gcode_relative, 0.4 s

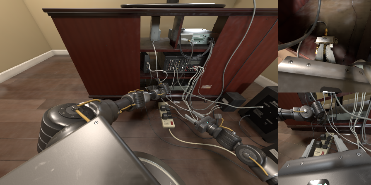R 613 73 97, 32 92 -24, 94 -33 0, 60. L 711 494 20, 14 80 -58, 85 -40 -35, 10. Head 45 41. Camera 110 59 617, 53 53 -66, 70 -71 0

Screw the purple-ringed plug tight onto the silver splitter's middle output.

T1 G91 G1 X0.0 Y0.1 Z0.0
T2 G91 G1 X-1.2 Y1.0 Z1.0 A-1.3 B-4.0 C0.1 S24.5
